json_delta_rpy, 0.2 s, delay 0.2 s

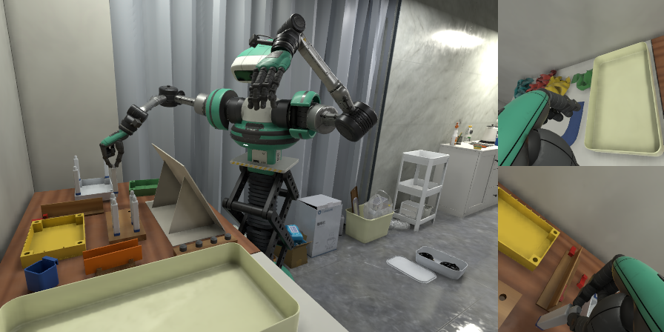R 486 -417 197, 0 0 -100, 86 -50 0, 0, tips 15 35 124, 16 57 125, 6 45 63, -10 43 56, -22 42 51. L 500 240 461, 1 0 -100, -100 0 -1, 96, tips 15 12 123, 21 -106 124, 4 -106 125, -13 -107 122, -28 -104 102. Base. Camera 1134 553 479, -85 -47 -25, -49 87 4

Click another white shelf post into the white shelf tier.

{"right": {"position": {"x": -18.0, "y": -37.3, "z": 1.6}}}
